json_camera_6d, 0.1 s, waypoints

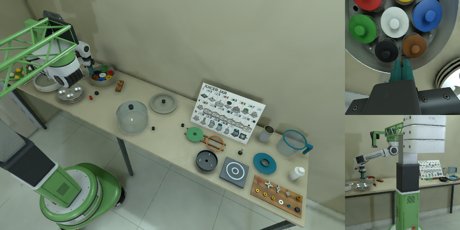R -670 -360 1606, -4 61 79, 4 79 -61, 5. Base. Camera 1977, 4 -61 -79
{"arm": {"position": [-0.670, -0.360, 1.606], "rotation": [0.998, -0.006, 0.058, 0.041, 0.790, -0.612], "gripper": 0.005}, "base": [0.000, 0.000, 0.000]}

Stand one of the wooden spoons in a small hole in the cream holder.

{"arm": {"position": [-0.669, -0.359, 1.608], "rotation": [0.999, -0.006, 0.052, 0.037, 0.787, -0.616], "gripper": 0.000}, "base": [0.000, 0.000, 0.000]}
